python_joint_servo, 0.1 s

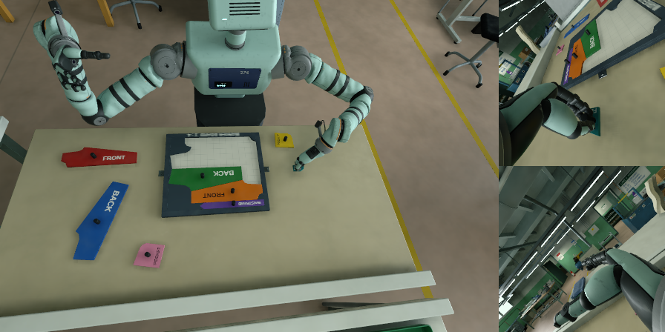R joints 41 58 61 127 -119 101 -109, 372 -349 1267, 39 91 10, 92 -40 3, 81, tips 13 -10 103, 18 89 104, 3 89 105. L joints 32 73 -10 126 -114 81 143, 437 234 871, 0 0 -100, -48 88 0, 6, tips 12 -27 104, 20 -46 106, 5 -46 105. Torso joints 155. Base. Camera 852 -103 1692, -46 15 -88, 12 99 11
right.servo_j([0.722, 1.018, 1.064, 2.224, -2.083, 1.755, -1.897])
right.gripper.move(0.081)
right.move_thumb(0.013, -0.010, 0.103)
right.move_index(0.018, 0.089, 0.104)
right.move_middle(0.003, 0.089, 0.105)
left.servo_j([0.557, 1.274, -0.179, 2.202, -1.993, 1.417, 2.502])
left.gripper.move(0.006)
left.move_thumb(0.012, -0.027, 0.104)
left.move_index(0.020, -0.046, 0.106)
left.move_middle(0.005, -0.046, 0.105)
torso.move(0.155)
base.move(0.000, 0.000, 0.000)

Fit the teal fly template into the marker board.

left.servo_j([0.577, 1.285, -0.166, 2.203, -1.976, 1.436, 2.506])
left.gripper.move(0.000)
left.move_thumb(0.014, -0.036, 0.101)
left.move_index(0.019, -0.039, 0.104)
left.move_middle(0.005, -0.041, 0.103)
